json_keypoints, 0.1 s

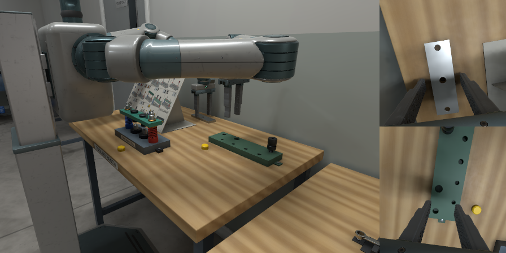R 542 -268 133, 0 -1 -100, -100 -6 0, 48. L 665 68 30, 0 0 -100, -100 1 0, 70. Base. Camera -136 -915 399, 55 77 -33, 81 -59 0
{"right": {"points": [542.0, -267.8, 253.4, 575.4, -266.3, 133.3, 508.0, -270.5, 133.5]}, "left": {"points": [664.9, 68.0, 149.8, 619.6, 68.3, 29.9, 709.5, 67.1, 29.7]}, "base": [0.0, 0.0, 0.000]}

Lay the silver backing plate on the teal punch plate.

{"right": {"points": [541.7, -268.0, 253.4, 575.2, -266.6, 133.3, 507.8, -270.8, 133.5]}, "left": {"points": [665.0, 67.7, 135.8, 619.9, 68.1, 15.9, 709.7, 66.7, 15.7]}}
